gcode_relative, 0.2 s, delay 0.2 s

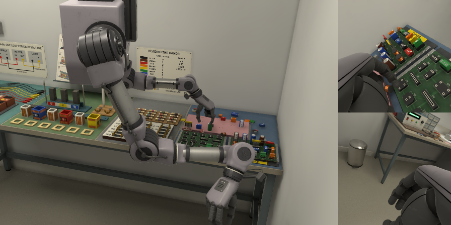R 419 -349 110, 9 -19 -98, -77 -63 5, 26, tips 15 26 124, 22 67 125, 5 67 125, -11 40 66, -27 38 59. L 442 404 91, -1 -1 -100, -96 29 0, 29, tips 15 -16 125, 23 -77 126, 5 -44 74, -11 -40 66, -27 -37 59. Base. Camera 217 -1118 844, 2 91 -42, 100 -1 3

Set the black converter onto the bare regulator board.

T1 G91 G1 X0.0 Y0.0 Z0.0 A0.0 B0.0 C0.0 S25.8
T2 G91 G1 X15.2 Y39.5 Z-14.2 A0.0 B0.0 C3.9 S28.5
